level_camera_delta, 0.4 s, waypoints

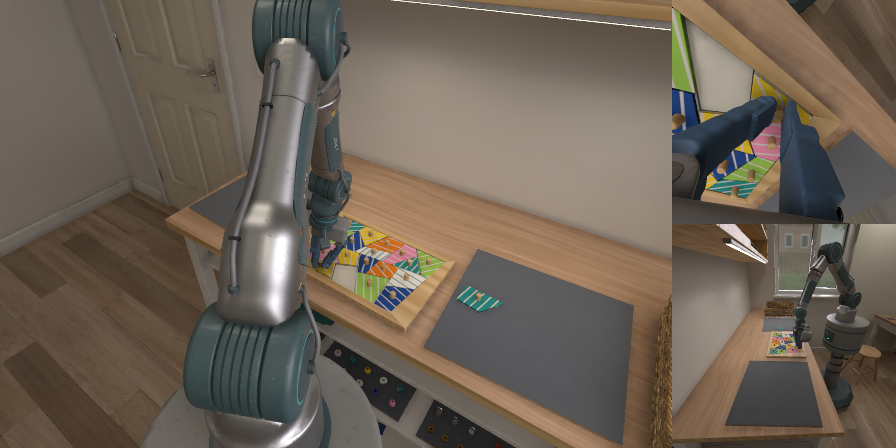R -51 707 740, -14 99 4, -96 -14 24, 11. Base. Camera 1580, 0 62 78, 100 1 0

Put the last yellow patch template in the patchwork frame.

R502485498499500499497 B500500500
